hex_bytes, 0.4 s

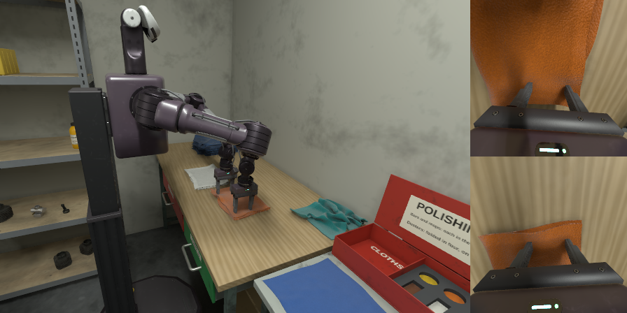R 53 600 958, -4 100 -2, -89 -4 -45, 66. L -36 600 1127, -4 100 -1, -89 -4 -45, 65. Base. Camera 1441, 1 34 94, 100 -3 0

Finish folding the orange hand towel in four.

80280377B8458188046F87FF7FC77B82F8007FE67A800800800
